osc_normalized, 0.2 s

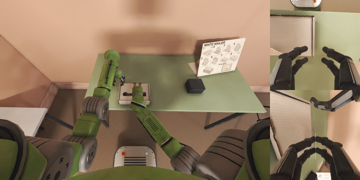R 535 -17 172, 82 -1 -57, 57 0 82, 0, tips 19 -4 145, 18 7 145, -18 7 145, -18 -4 145. L 594 134 148, 0 0 -100, 1 100 0, 39, tips 18 27 146, 18 -28 147, -18 -28 147, -18 27 147. Base. Head 0 57. Camera 103 0 812, 54 0 -84, 0 -100 0

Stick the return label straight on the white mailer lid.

[-0.023, 0.000, -0.135, 0.000, 0.000, 0.000, 1.00, 0.000, 0.000, 0.000, 0.000, 0.000, 0.000, 0.000, 0.000, 0.000, 0.000, 0.000, 0.000, 0.000, -0.024, -0.005, 0.000, 0.000, 0.000, 0.37, 0.000, 0.000, 0.000, 0.000, 0.000, 0.000, 0.000, 0.000, 0.000, 0.000, 0.000, 0.000, 0.000, 0.000, 0.000, 0.000, 0.000]
